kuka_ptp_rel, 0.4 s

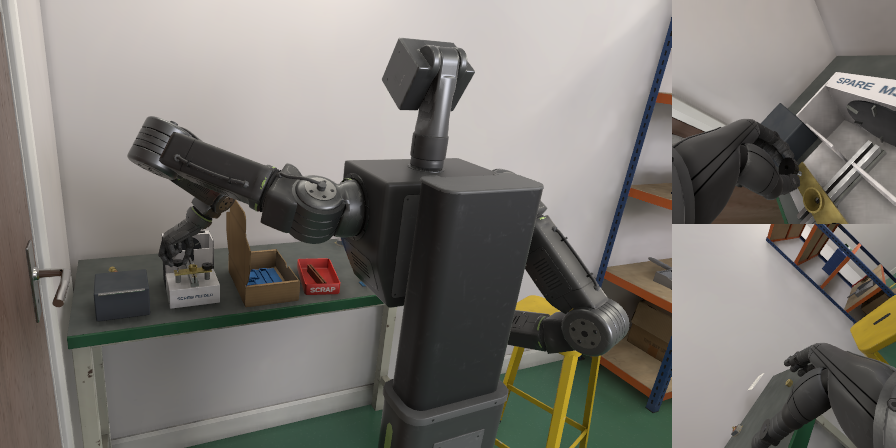R joints -56 16 -7 128 63 43 35, 289 -261 89, 96 28 5, 28 -96 4, 81, tips 13 -10 103, 18 89 104, 3 90 105, -11 90 102, -24 88 86. L joints 118 53 -144 105 69 -80 136, 485 398 115, 0 -1 -100, -13 -99 1, 17, tips 12 -24 104, 20 -54 105, 4 -55 105, -9 -36 47, -18 -35 43. Torso joints 719. Base. Camera -691 529 653, 85 -40 -34, -40 -91 8

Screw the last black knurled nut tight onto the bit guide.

L: PTP_REL {A1 -0.70, A2 -0.35, A3 0.13, A4 -0.36, A5 -0.14, A6 0.33, A7 0.33}
L: GRIP(2.4)
